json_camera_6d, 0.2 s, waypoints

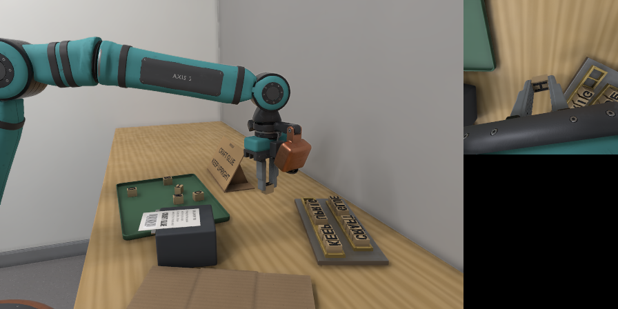R 88 71 817, 2 96 27, 82 -17 55, 25. Base. Camera 1191, -2 -96 -27
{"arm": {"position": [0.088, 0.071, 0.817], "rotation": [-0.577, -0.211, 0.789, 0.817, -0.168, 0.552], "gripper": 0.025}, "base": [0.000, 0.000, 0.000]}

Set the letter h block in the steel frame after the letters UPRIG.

{"arm": {"position": [0.159, 0.074, 0.827], "rotation": [-0.212, -0.262, 0.942, 0.977, -0.071, 0.200], "gripper": 0.000}, "base": [0.000, 0.000, 0.000]}
